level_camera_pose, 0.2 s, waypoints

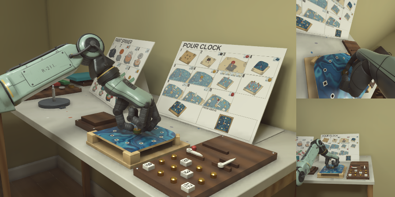R -30 304 821, 1 100 1, 98 0 -21, 8, tips 22 37 128, 24 74 130, 8 54 76, -13 52 68. Camera 1164, 0 24 97, 100 0 0
R492576455501600501598500479008t500500500i500500500m500500500r500500500

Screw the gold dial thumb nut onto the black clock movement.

R492576455500600500586500448000t501504499i500495498r500499500
